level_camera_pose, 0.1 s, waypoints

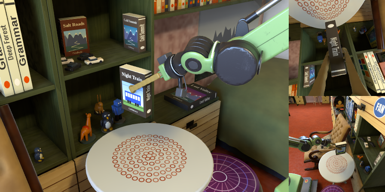R -23 380 827, -62 58 53, -65 0 -76, 33. Camera 1300, -1 45 89, 100 1 0
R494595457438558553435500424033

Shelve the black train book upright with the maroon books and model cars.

R497588467441557557431500428000
